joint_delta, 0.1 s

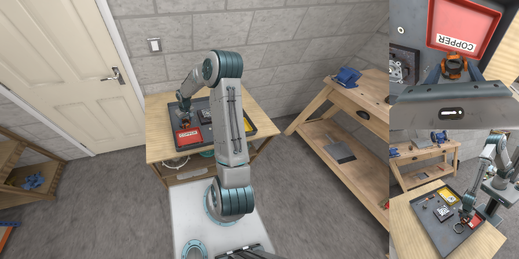R joints 6 42 19 102 -20 40 1, 573 73 91, -1 1 -100, -38 93 1, 65. Torso joints 552. Base. Camera -3 135 756, 60 -13 -79, -21 -98 0

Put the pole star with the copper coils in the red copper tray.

R538467538596456451379491 B500500500
